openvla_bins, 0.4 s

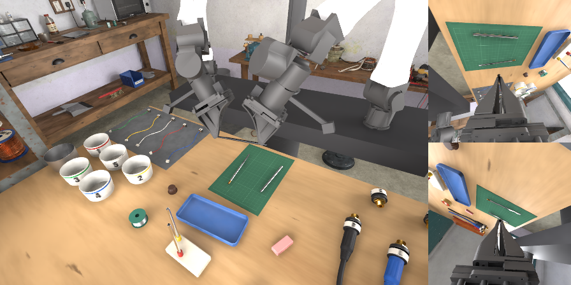R 1 -23 626, 50 86 12, 40 -35 85, 4. L 123 -4 574, -44 66 60, -42 44 -79, 5. Camera 474, -10 -78 -62

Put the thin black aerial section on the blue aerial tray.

83 121 149 130 129 128 0 140 132 126 131 125 131 0
